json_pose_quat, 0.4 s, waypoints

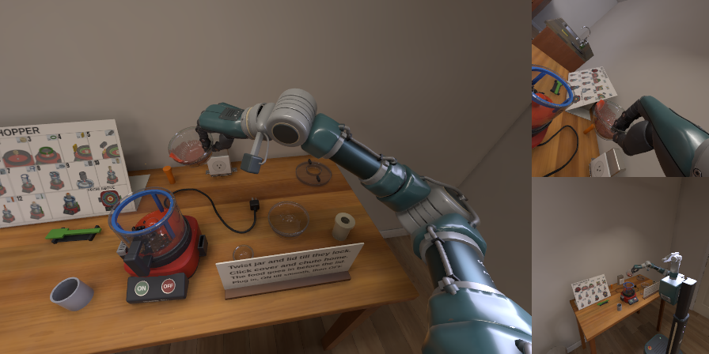R 555 53 292, 45 35 -82, 34 79 52, 0, tips 13 37 124, 24 47 125, 6 53 126, -10 43 55, -22 42 51. Base. Camera 137 -16 557, 74 -11 -67, -15 -99 0
{"arm": {"position": [0.555, 0.053, 0.292], "rotation": [0.185, 0.229, 0.927, 0.234], "gripper": 0.000, "thumb": [0.013, 0.037, 0.124], "index": [0.024, 0.047, 0.125], "middle": [0.006, 0.053, 0.126], "ring": [-0.010, 0.043, 0.055], "little": [-0.022, 0.042, 0.051]}, "base": [0.000, 0.000, 0.000]}

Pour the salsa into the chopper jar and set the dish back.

{"arm": {"position": [0.609, -0.010, 0.249], "rotation": [0.140, 0.303, 0.906, 0.262], "gripper": 0.001, "thumb": [0.023, 0.086, 0.091], "index": [0.014, 0.024, 0.110], "middle": [0.004, 0.026, 0.108], "ring": [-0.010, 0.043, 0.056], "little": [-0.021, 0.041, 0.051]}}
